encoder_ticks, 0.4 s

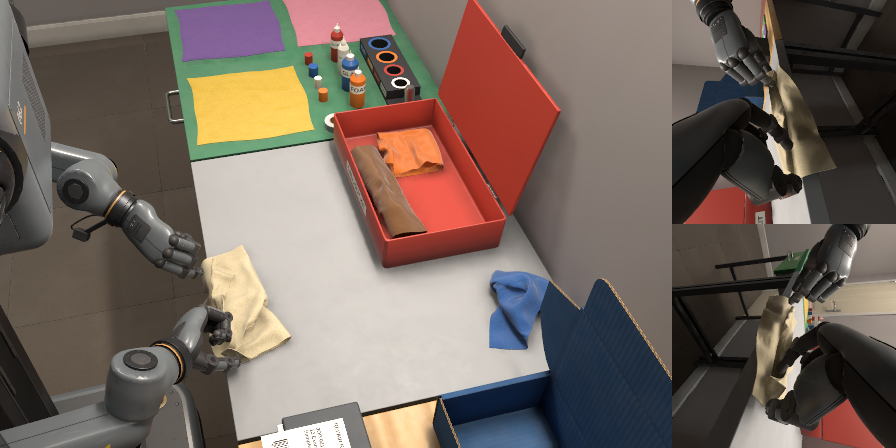R joints -44 49 -16 121 -72 21 33, 326 -183 28, 72 5 -70, 3 99 11, 19, tips 17 22 123, 26 70 124, 6 44 75, -13 40 67. L joints -44 24 -31 128 -155 20 97, 297 19 25, 71 8 -70, -22 97 -12, 18, tips 16 -23 124, 26 -70 125, 6 -44 75, -13 -40 67. Torso joints 691. Base. Camera 300 -844 971, 20 67 -72, 96 -28 1
1545,2608,1871,3429,1231,2289,2428,19,17,22,123,26,70,124,6,44,75,-13,40,67,1549,2324,1697,3508,287,2276,3146,18,16,-23,124,26,-70,125,6,-44,75,-13,-40,67,691,0,0,2048

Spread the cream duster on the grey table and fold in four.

1538,2605,1882,3428,1241,2299,2418,19,17,21,123,26,70,124,6,43,75,-13,40,67,1535,2319,1705,3505,328,2271,3099,18,16,-22,124,26,-70,125,6,-44,75,-13,-40,66,691,0,0,2048
